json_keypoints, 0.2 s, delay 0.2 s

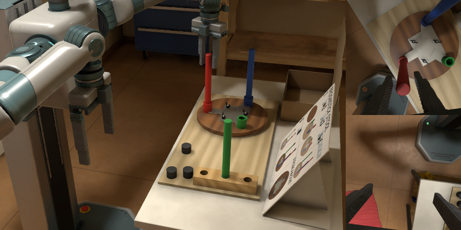R 331 -389 330, 0 0 -100, 2 100 0, 128. L 451 347 244, 0 0 -100, 93 -38 0, 46. Base. Camera 776 -1236 944, -25 83 -50, 96 27 -2
{"right": {"points": [330.8, -389.5, 450.0, 329.3, -462.9, 329.7, 332.9, -315.0, 330.4]}, "left": {"points": [451.4, 347.0, 364.0, 481.8, 334.5, 244.0, 420.9, 359.3, 244.0]}, "base": [0.0, 0.0, 0.000]}

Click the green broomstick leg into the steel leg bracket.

{"right": {"points": [330.6, -389.3, 450.1, 329.1, -462.7, 329.7, 332.7, -314.7, 330.4]}, "left": {"points": [428.2, 291.4, 419.0, 458.6, 279.1, 299.0, 397.7, 303.9, 299.1]}}
